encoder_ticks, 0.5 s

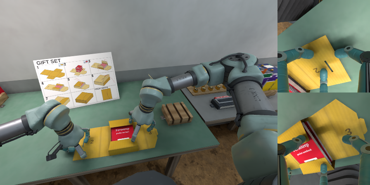R joints 99 48 -112 124 -117 72 40, 430 -173 48, 10 20 -98, -95 -27 -15, 93, tips 0 -54 147, 47 28 146, -47 27 147. L joints 79 29 -91 105 -127 97 122, 463 85 7, -3 -10 -99, 23 97 -11, 50, tips 0 34 134, 28 -16 133, -28 -16 132. Torso joints 356. Base. Camera 105 -35 552, 72 -31 -62, -40 -92 0
3171,2592,774,3455,715,2872,2503,93,0,-54,147,47,28,146,-47,27,147,2951,2384,1012,3237,600,3152,3438,50,0,34,134,28,-16,133,-28,-16,132,356,0,0,2048

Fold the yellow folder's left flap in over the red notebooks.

3169,2589,771,3456,706,2873,2510,94,0,-55,147,47,28,146,-48,27,148,2964,2422,1101,3259,696,3145,3412,48,0,30,133,27,-16,132,-28,-16,132,356,0,0,2048
